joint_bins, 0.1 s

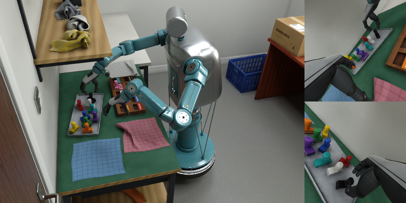R joints 88 9 -70 70 -139 78 -129, 673 -27 882, 0 0 -100, 100 9 0, 44, tips 15 17 124, 21 76 126, 4 76 125. L joints 60 52 -31 114 59 -86 22, 548 264 917, 0 0 -100, -94 33 1, 96, tips 15 12 123, 21 -106 124, 4 -106 125. Torso joints 204. Base. Camera 660 1445 1901, -20 -77 -61, -97 25 1

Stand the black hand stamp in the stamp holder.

127 128 127 128 127 126 128 118 128 128 128 128 128 128 128 128 128 128 128 128 128 128 128 128 255 128 128 128 128 128 128 128 128 128 128 128 128 128
